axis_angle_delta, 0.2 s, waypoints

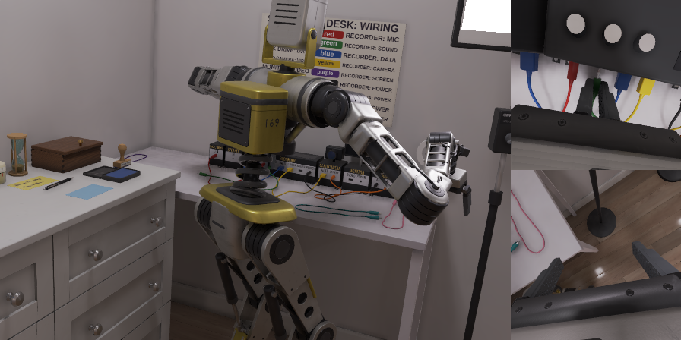R 385 -321 882, 46 8 -88, 17 -99 0, 110. L 393 460 793, 21 12 -97, 50 -87 0, 11. Base. Camera -958 -1161 1346, 60 76 -26, 79 -60 8

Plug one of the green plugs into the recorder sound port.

left position: 0.3 0.2 0.0; rotation: 0.49 -0.35 -0.80 0.1; gripper: 0.0
base: 0.0 0.0 0.0
